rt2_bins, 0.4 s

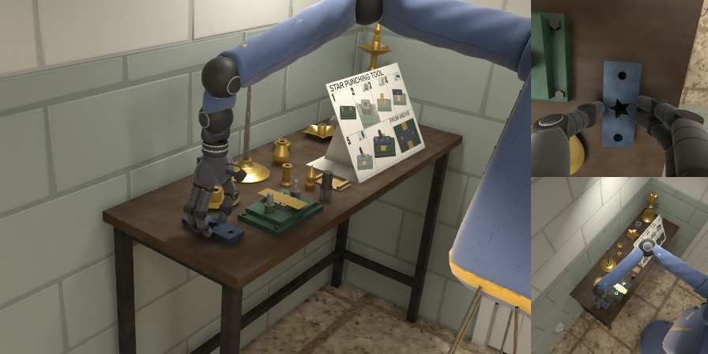R 732 204 29, 0 0 -100, -10 100 0, 50, tips 0 -36 176, 15 36 178, -15 36 178. Base. Camera -216 1115 741, 60 -69 -41, -74 -67 6

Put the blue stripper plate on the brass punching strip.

0 120 102 184 128 128 213 196 128 128 128 128 128 128 128 128 128 128 128 128
